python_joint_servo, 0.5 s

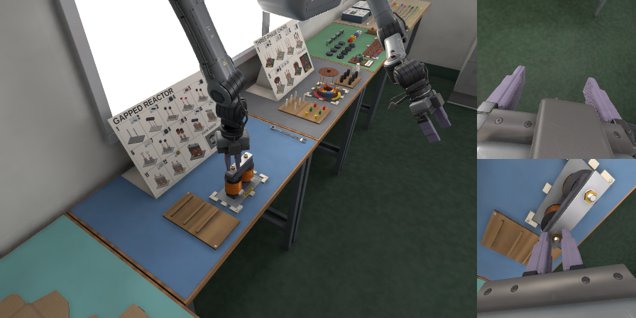R joints 3 106 -72 123 -22 -15 137, 137 -506 140, 0 0 -100, 59 81 0, 20. L joints 34 15 -69 94 19 -75 51, 563 -1 209, 71 1 -71, 0 -100 0, 94. Torso joints 579. Base. Camera 647 -1016 799, -52 54 -66, 73 68 -1
right.servo_j([0.059, 1.849, -1.252, 2.142, -0.380, -0.256, 2.392])
right.gripper.move(0.020)
left.servo_j([0.588, 0.270, -1.198, 1.636, 0.335, -1.305, 0.886])
left.gripper.move(0.094)
torso.move(0.579)
base.move(0.000, 0.000, 0.000)

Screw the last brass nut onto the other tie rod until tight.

right.servo_j([-0.035, 1.861, -1.185, 2.145, -0.346, -0.254, 1.255])
